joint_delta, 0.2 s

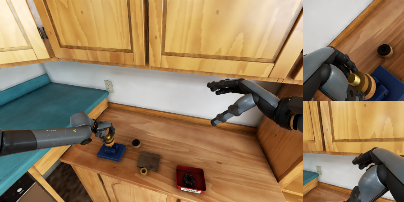R joints 31 59 -2 128 -108 56 -124, 479 -46 514, 19 75 -64, 92 9 38, 96, tips 17 -13 122, 29 106 123, 6 107 125, -18 107 121. L joints 23 92 -55 108 55 -25 39, 542 425 134, 0 0 -100, -99 13 0, 36, tips 17 -19 124, 26 -73 125, 6 -69 124, -14 -43 57. Torso joints 690. Base. Camera 135 28 722, 79 26 -55, 31 -95 0

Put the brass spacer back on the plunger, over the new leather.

R499500501500500500500500 L496492500495488501506485t501487498i499507499m500506498r500500500 B500500500
